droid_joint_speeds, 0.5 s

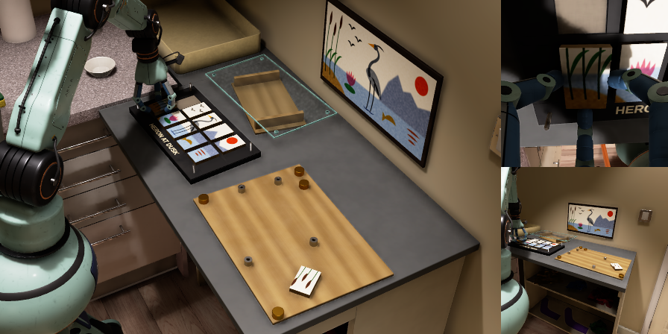R joints -50 36 91 -14 50 169, 355 406 42, 6 -6 -100, -35 -93 3, 46, tips 0 -31 147, 28 18 147, -24 15 146. Torso joints 286. Base. Camera 5 -1196 1171, 28 71 -64, 93 -37 0

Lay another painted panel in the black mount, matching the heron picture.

[0.00, 0.00, -0.01, 0.00, 0.01, -0.01, 0.78, 0.000, 0.000, 0.000, 0.000, 0.000, 0.000, 0.000, 0.000, 0.000, 0.000, -0.004, 0.002, 0.000]
